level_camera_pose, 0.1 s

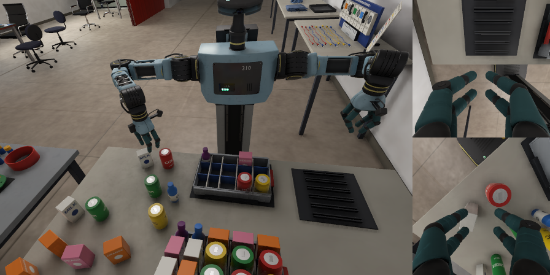R -272 569 632, 1 100 0, 67 -1 -74, 44, tips 19 -30 131, 19 30 131, -19 30 131, -19 -30 131. L 485 473 566, 0 100 0, -98 0 18, 14, tips 18 15 131, 19 -15 131, -19 -16 131, -19 15 131. Base. Camera 703, -4 66 75, 100 6 0
R432642408501600500567499426044t500500500i500500500m500500500r500500500 L621618391500600500402500518014t500500500i500500500m500500500r500500500 B500500500

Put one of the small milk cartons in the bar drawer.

R422644409500600500548500412045
